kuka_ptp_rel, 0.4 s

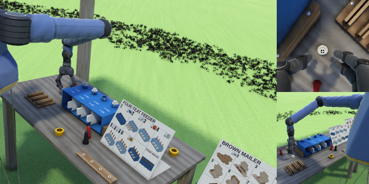R joints 86 22 -115 86 -63 -2 53, 795 -90 96, 0 0 -100, -19 98 0, 52, tips 0 -38 177, 15 36 178, -15 37 178. Torso joints 884. Base. Camera -1003 -1114 1093, 88 22 -43, 31 -94 14

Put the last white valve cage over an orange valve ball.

PTP_REL {A1 -0.65, A2 -0.33, A3 -0.18, A4 -0.72, A5 0.45, A6 -0.26, A7 -0.32}
GRIP(51.9)
